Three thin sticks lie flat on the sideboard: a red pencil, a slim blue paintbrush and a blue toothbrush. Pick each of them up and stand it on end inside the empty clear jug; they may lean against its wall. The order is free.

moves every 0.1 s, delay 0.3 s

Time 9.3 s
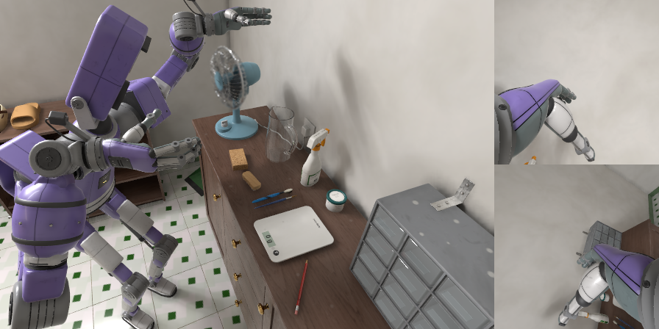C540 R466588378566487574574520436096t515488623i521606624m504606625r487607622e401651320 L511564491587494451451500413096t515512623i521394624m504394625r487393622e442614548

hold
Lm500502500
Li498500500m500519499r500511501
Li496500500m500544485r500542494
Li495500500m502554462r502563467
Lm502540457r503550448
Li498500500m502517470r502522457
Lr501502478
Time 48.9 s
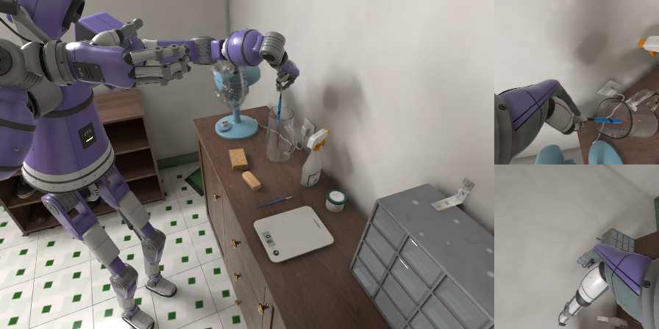C540 R466544378567487574574520436096t515488623i521606624m504606625r487607622e384603323 L535630513477590537412496453001t515465625i516442625m506456571r490460562e464601526

L499535500500496500500e499509496
L499531500500497500500
L500526500
L500524500
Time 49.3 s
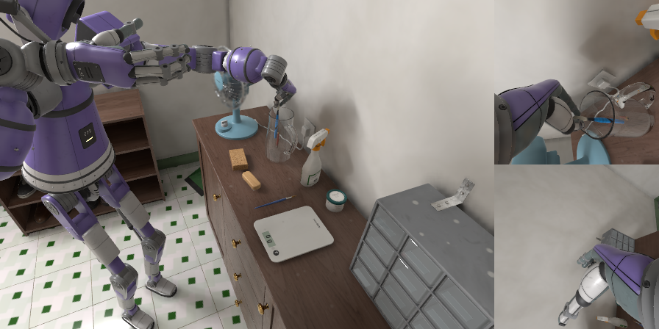C540 R466544378567487574574520436096t515488623i521606624m504606625r487607622e384603323 L534650513471590534418495443001t515465625i516442625m506456571r490460562e464608524

L500518500
L500516500
L500512500
L500508500
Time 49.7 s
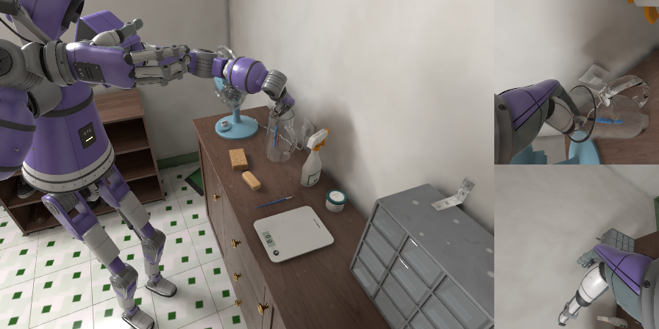C540 R466544378567487574574520436096t515488623i521606624m504606625r487607622e383603323 L534660513470590533419495441001t515465625i516442625m506456571r490460562e464611522

L500504500500499499500
hold
L500500500500500500500
hold
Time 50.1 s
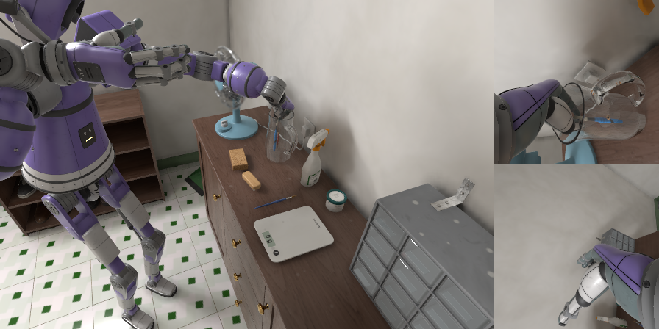C540 R466544378567487574574520436096t515488623i521606624m504606625r487607622e383603323 L534665513470590533419495441001t515465625i516442625m506456571r490460562e463613522

Li500502500
L500499500t500499500i500501500
L500498500t500501500i500499500
Lt500502500
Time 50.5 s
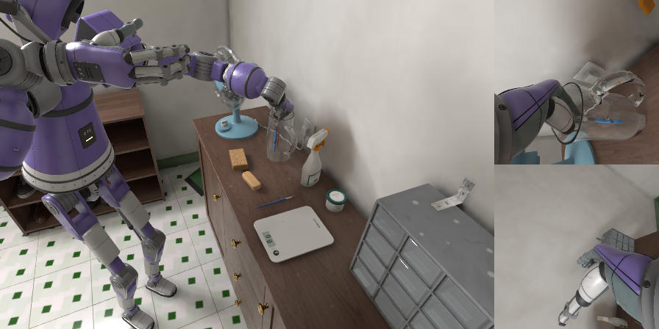C540 R466544378567487574574520436096t515488623i521606624m504606625r487607622e383603323 L534665513471590533420495441001t515465625i516442625m506456571r490460562e463614522

Lt500502500i500498500
hold
Lt500502500m500500501r500500501
Lt500501500m500500502r500500502
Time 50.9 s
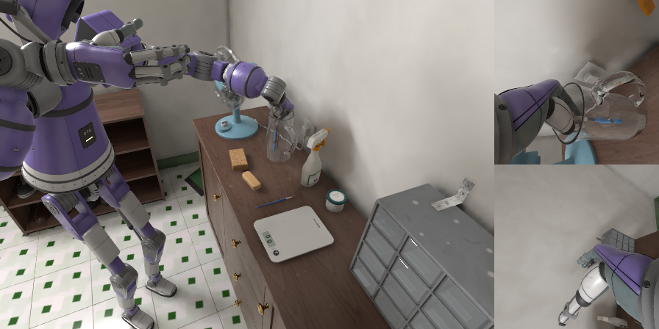C540 R466544378567487574574520436096t515488623i521606624m504606625r487607622e383603323 L534665513471590533420495441003t515466625i516441625m506456571r490460562e463613522

Lr500500503
Lm500500502
hold
L500499500
